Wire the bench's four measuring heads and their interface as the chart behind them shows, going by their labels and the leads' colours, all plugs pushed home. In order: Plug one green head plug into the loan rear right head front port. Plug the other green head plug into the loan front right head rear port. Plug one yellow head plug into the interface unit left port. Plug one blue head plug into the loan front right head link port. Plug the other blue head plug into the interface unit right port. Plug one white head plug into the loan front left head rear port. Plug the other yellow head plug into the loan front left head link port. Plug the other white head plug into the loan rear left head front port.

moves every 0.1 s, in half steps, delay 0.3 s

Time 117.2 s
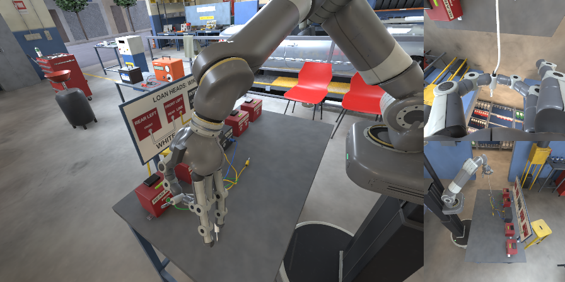C535 R474582316459590482575521437008t500482657i530595677m500514660r470605672e571496395

R501438491498504507500t500508496i500499500m500487493e520486495
R501466496t500505498m500492496e508494499
R500490500
R498500501
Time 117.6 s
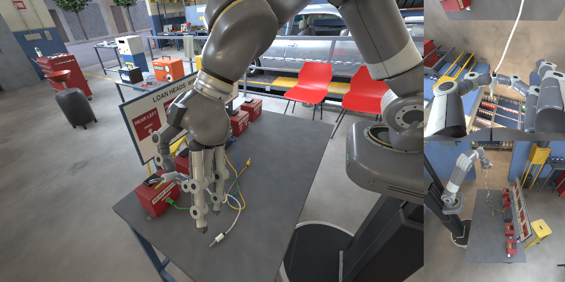C535 R475562313451586482570526433008t500482657i530595677m500514660r470605672e580488392

hold
hold
Ri500501500
hold
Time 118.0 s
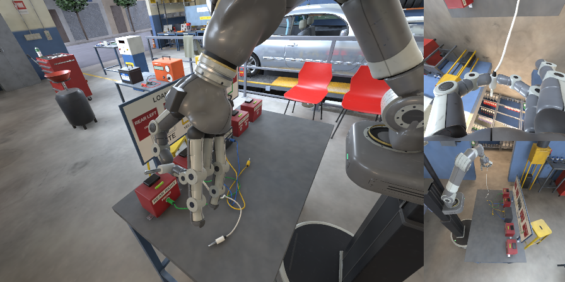C535 R475558312450585482568526432009t500482658i530594677m500514660r470605672e581487392

hold
hold
hold
hold
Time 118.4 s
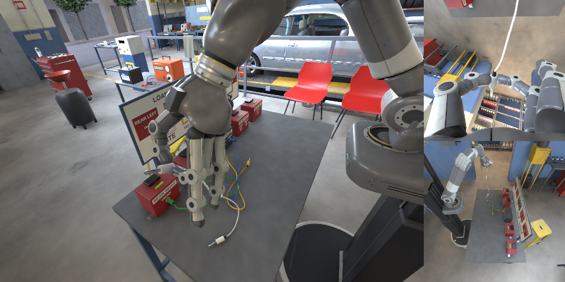C535 R475558312450585482568526432009t500482658i530595677m500514660r470605672e581487392

hold
hold
hold
hold
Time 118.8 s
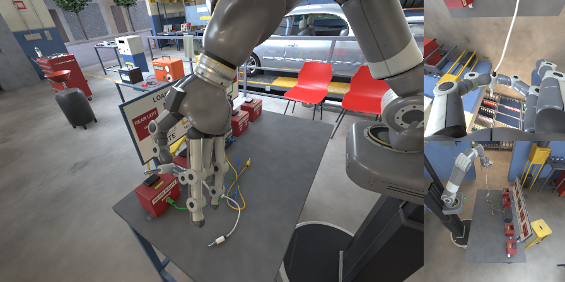C535 R475558312450585482569526432009t500482658i530595677m500514660r470605672e581487392

R512504521499502498500
R526510544501504497500
R537514563501508497500
R543518574501510496500
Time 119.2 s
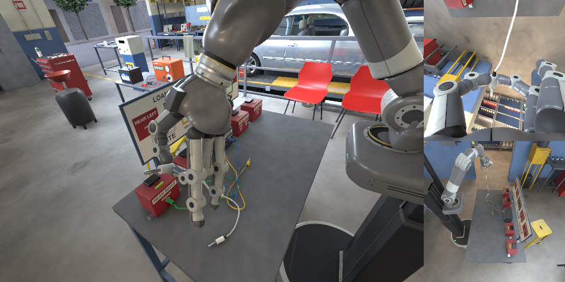C535 R475558313450585482568526432009t500482658i530595677m500514660r470605672e581487392

R546522581502512493500t500506497m500490495
R548522587502512493500t500507496m500488494e558486532
R550522588502514493500t500508496m500487493
R551524590501516491500t500509495m500485492
